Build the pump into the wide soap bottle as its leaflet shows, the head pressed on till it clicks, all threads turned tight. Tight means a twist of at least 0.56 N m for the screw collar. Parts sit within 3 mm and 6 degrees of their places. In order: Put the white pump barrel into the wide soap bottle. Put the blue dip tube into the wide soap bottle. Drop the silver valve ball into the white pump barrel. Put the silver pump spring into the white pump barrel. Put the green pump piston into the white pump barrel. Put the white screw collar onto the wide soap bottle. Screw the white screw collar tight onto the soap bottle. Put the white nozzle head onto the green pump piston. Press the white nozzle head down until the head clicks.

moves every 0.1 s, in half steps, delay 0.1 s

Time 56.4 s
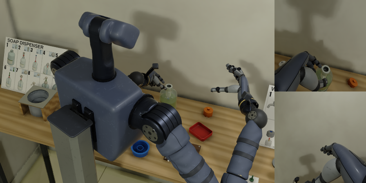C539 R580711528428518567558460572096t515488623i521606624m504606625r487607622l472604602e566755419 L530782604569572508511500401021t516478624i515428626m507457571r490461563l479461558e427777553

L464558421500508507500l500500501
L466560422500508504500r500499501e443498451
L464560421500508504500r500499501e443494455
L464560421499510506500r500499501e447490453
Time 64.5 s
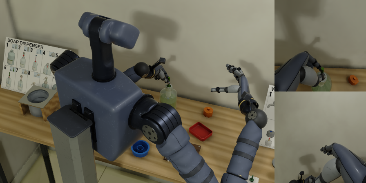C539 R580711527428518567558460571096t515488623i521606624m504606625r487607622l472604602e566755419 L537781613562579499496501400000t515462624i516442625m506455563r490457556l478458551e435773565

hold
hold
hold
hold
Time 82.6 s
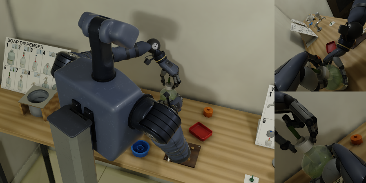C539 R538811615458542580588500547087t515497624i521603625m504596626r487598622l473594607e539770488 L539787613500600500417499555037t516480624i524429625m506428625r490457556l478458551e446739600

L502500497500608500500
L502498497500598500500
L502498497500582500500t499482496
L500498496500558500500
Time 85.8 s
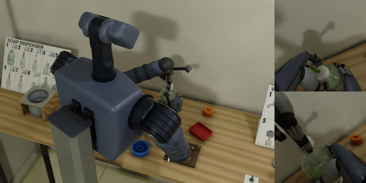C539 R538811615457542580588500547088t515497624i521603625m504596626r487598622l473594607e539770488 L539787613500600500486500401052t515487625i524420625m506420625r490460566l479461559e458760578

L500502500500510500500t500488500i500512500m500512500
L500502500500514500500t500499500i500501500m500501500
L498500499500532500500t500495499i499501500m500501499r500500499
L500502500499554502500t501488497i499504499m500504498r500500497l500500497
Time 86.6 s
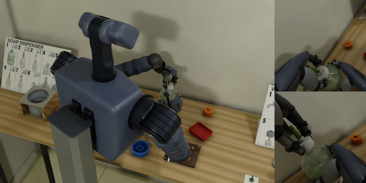C539 R538811615458542580588500547088t515497624i521603625m504596626r487598622l473594607e539770488 L539787613499600500424499435037t516479624i523428625m506427625r490460562l479461556e444757586

L501500498499604497500t499483496r500500497l500500498
L501500498499600497500r500500497l500500498
L501500498498598499500e518444539
L501500498498600499500i499507499r500499498l500499498e540436539
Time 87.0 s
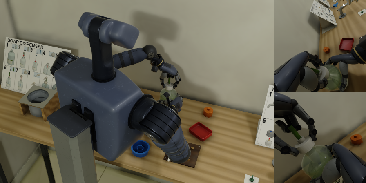C539 R538811615458542580588500547088t515497624i521603625m504596626r487598622l473594607e539770488 L539788613499600501400499506036t515480624i524429625m506428625r491460559l479460553e439749594

L500500500498602499500
L502500501498604499500
L501500498498606499500r499499499l500499499
L502500497500606500500
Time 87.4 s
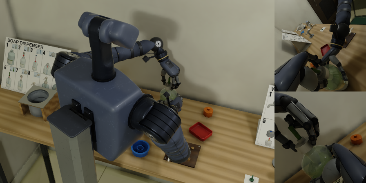C539 R538811615458542580588500547088t515497624i521603625m504596626r487598622l473594607e539770488 L539788613500600500432500573037t516480624i524429625m506428625r491459557l478459552e452738599

L502500497500594500500
L502500497499578502500r500498499
L500500496501554503500
L500498496501526503500
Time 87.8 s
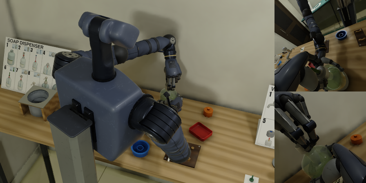C539 R538811615458542580588500547088t515497624i521603625m504596626r487598622l473594607e539770488 L539788613501600500488500599037t516480624i524429625m506428625r490457556l478458551e477727593

hold
L499500497
L500500496500500500500
Lt498482496
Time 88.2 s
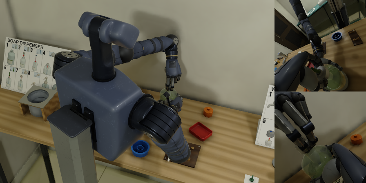C539 R538811615458542580588500547088t515497624i521603625m504596626r487598622l473594607e539770488 L539788613500600500495500600037t516480624i524429625m506428625r490457556l478458551e483723590

hold
hold
L502500497500496500500t499491498i500504499m500504499
L502500497500488500500t501500500i500500501m500501500
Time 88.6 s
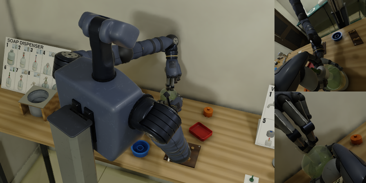C539 R538811614458542580588500547088t515497624i521603625m504596626r487598622l473594607e539770488 L539788613500600500494500600037t516480624i524429625m506428625r490457556l478458551e483723591

L501500498500468500500t500501500i500498500m500498500
L501500498500446500500t500502500i500497500m500497500
L498500499500420500500t500502500i500496500m500495500e389552539
L497500501500400500500t500505500i500493500m500494500r500501502l500501501
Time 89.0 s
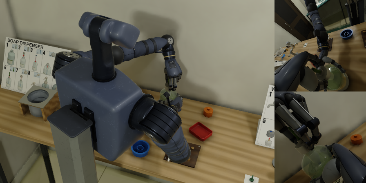C539 R538811614457542580588500547088t514497624i521603625m504596626r487598622l473594607e539770488 L540788613500600501465500594043t515484624i524426625m506425625r490457556l478458551e472730595

L496502500500394500500r500503503l501503503
L498500499498392499500t500502500r500501505l500501504
L501500498498394499500r500501503l500501503e415544490
L501500498499398497500t500499500r500500502l500499504e445566464
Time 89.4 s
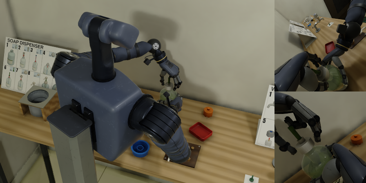C539 R538811615457542580588500547088t514497624i521603625m504596626r487598622l473594607e539770488 L539788613499600500409499541053t516487624i524420626m506420625r490459560l478460554e447739600

L500500500501398498500r500499504l501501504e469572451
L499502502502396501500r500500504l501501504
L501500503502394501500r500500502
L501500503502392501500r500500502
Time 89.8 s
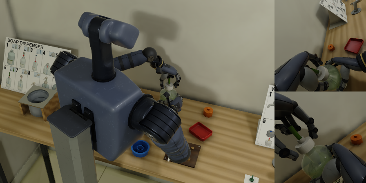C539 R538811615457542580588500547088t514497624i521603625m504596626r487598622l473594607e539770488 L539788613500600499406499466052t516487624i524420626m506420625r490459564l479461559e439752592

L501502503502392501500r500501501
L501502503502392501500r500501501
L500500500502404501500r500501501
L498500499502420504500e567506468
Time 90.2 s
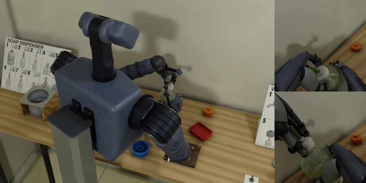C539 R538811615457542580588500547088t515497624i521603625m504596626r487598622l473594607e539770488 L539788613501600499458499409052t516487624i524420626m506420625r490460565l479461560e448760582

L498500499502450504500
hold
hold
L499500502
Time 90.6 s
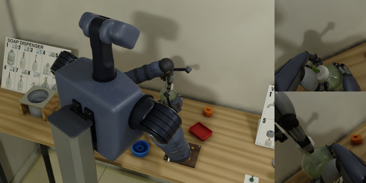C539 R538811615457542580588500547088t514497624i521603625m504596626r487598622l473594607e539770488 L539788613500600500486500401052t516487624i524420626m506420625r490460566l479461560e457761578

Lt499497500i500503500m500502500
L500500500500502500500t499489500i500511500m500511500
L500500500500506500500t500488500i500512500m500512500
L499500502500508500500t500497500i499502500m500501500
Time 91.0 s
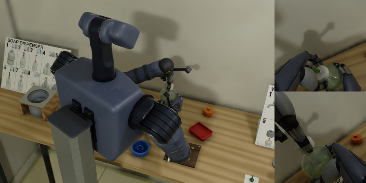C539 R538811614457542580588500547088t514497624i521603625m504596626r487598622l473594607e539770488 L539788613500600500485500401040t515481625i524426626m506426625r490460566l479461560e457761578

L498500499500512500500t501493499i499502499m500501499r500499498l500500498
L499502497500528500500t501486496i499505498m500504497r500500497
L500500500500550500500t500485496i499507498m500506497r500500497l501500497e457492528
L500500500500576500500t500483496i499510498m500509498r500500497
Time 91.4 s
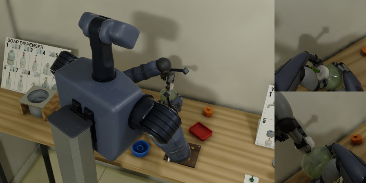C539 R538811614457542580588500547088t515497624i521603625m504596626r487598622l473594607e539770488 L539788613500600500469500405038t516479624i524426625m506426625r490460564l479461558e454761579

L500500500500594500500t500484497r500500497l501499497
L500500500498604499500r500500497
L501500498498606499500r500500497l500500498
L501500498498604499500r500500497l500500498
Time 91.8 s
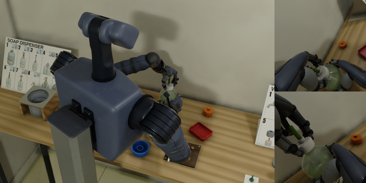C539 R538811614458542580588500547088t515497624i521603625m504596626r487598622l473594607e539770488 L539788613499600500415499448037t515479624i524427625m505427625r491460560l479460555e442756588

L501500498498600499500
L501500498498598499500e515448537
L501500498498600499500t500482496i499508499m501507498r499499499l500499499e534438540
L500500500498602499500
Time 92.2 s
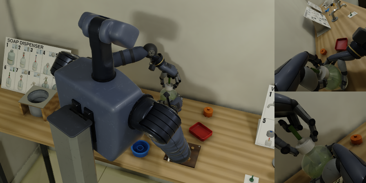C539 R538811614458542580588500547088t515497624i521603625m504596626r487598622l473594607e539770488 L539788613499600501402499520037t515480624i524428625m505428625r491460558l479460553e440746596

L501500498498604499500
L502500497498606499500r500499499l500499499
L501500498498606499500
L502500497500598500500
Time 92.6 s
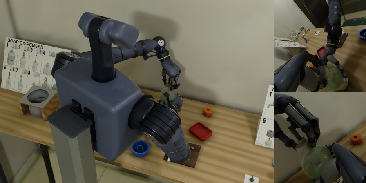C539 R538811615458542580588500547088t515497624i521603625m504596626r487598622l473594607e539770488 L539788613500600500444500583037t515480624i524428625m506428625r490459557l478459552e457736599

L502500497500580500500r500499499
L500498496499558502500
L499498494501532503500
hold
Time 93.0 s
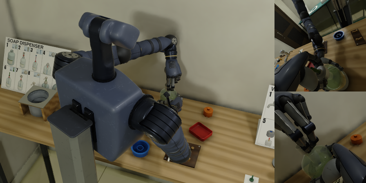C539 R538811615458542580588500547088t515497624i521603625m504596626r487598622l473594607e539770488 L539788613501600500493501600037t515480624i524428625m506428625r490458556l478459551e480725592

hold
L499498497500496500500t500485497i499507499m500506499r500499500
L500498496500488500500t500494499i500503499m500502499
L502500497500468500500t500501500i500499500m500499500r500501500
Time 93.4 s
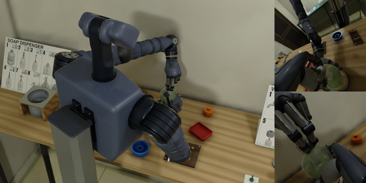C539 R538811615458542580588500547088t514497624i521603625m504596626r487598622l473594607e539770488 L539788613500600500492500600037t515480624i524427626m506427625r490457556l478459551e481724591

L502500497499444502500t501502500i500498500m500498500r500501500e417538531
L498500499500420500500t501502500i500496500m500496500
L497502498500402500500t501502500i500495500m500495500
L498500499498394499500t501504500i500494500m500495500r500500503l500501501
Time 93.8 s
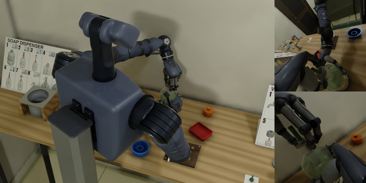C539 R538811615457542580588500547088t514497624i521603625m504596626r487598622l473594607e539770488 L539788613499600501448499585044t515484624i524425625m506424625r490458556l478459551e465732597

L500500500498392499500m500496500r500501504l501502505
L500500500500396500500t500502500r500503504
L501500498501400498500r500501506l500501503e439550477
L501500498501400498500l500500502e467574451
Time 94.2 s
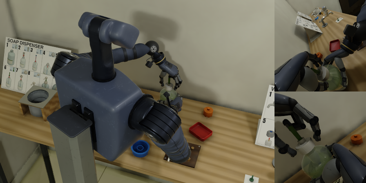C539 R538811615457542580588500547087t514497624i521603625m504596626r487598622l473594607e539770488 L539788613499600500403499524052t515487624i524420625m506420625r490460561l479461556e443741599

L500502500501398498500l500500502
L501502503502396501500r500500502e507550455
L501500503502394501500l500500502
L502500501502392501500
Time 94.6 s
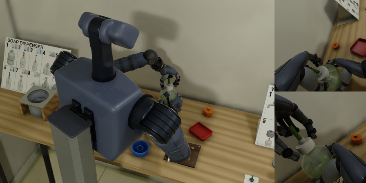C539 R538811615457542580588500547087t514497624i521603625m504596626r487598622l473594607e539770488 L539788613500600499413499450053t515487624i524420625m506420625r490460565l478461558e439754590

L500502500502392501500
L500502500502402501500
L500500500501418503500e567504471
Rt502534499m500488499l499500500 L500500500501448503500
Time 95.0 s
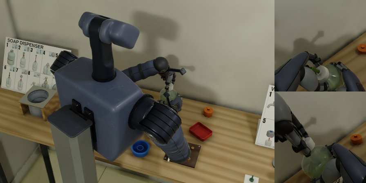C539 R538811615457542580588500547087t514497624i521603625m504596626r487598622l473594607e539770488 L539788613501600499470500405053t515487624i524420625m506420625r490460566l478461559e452761579

L498500499502478504500
hold
hold
L500500500500504500500t500498500i500502500m500501500
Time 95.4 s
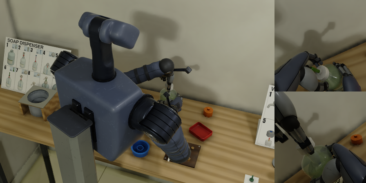C539 R538811615458542580588500547087t514497624i521603625m504596626r487598622l472593608e539770488 L539788613500600500486500401053t515487624i524420625m506420625r490460566l478461559e458761578

L500500500500508500500t500490500i500510500m500510500
L499500502500510500500t500488500i500512500m500512500
L500500500500514500500t500496500i500504500m500504500
Rl500502499 L500500500500532500500t500496499i499501499e471494520
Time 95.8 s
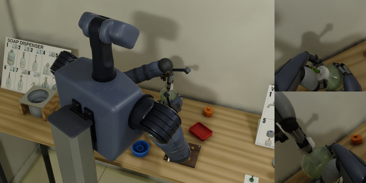C539 R538811615458542580588500547087t515497624i521603625m504596626r487598622l472593608e539770488 L539788613500600500480500402038t515481625i524428626m506427626r490460566l478461559e456761578

L501502498500554500500t500488497i499503498m500503498r500500497l501500498
L500500500498578499500t500483496i499507498m500507497
L498500499498598499500m500507498r500500497l501499497
L500500500500606500500t500484497i499508499m500508498r500500497
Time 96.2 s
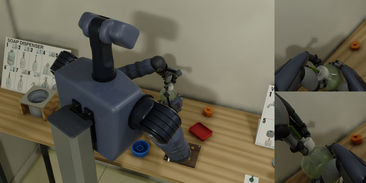C539 R538811615458542580588500547087t515497624i521603625m504596626r487598622l473593608e539770488 L539788613499600500438499421037t516479624i524428625m506427625r490460563l479461557e448759583

L500500500500606500500l500500498
L500500500498602499500r500500497l500500498
L500500500498600496500r500500497l500500498
L503500499498600496500e517444541
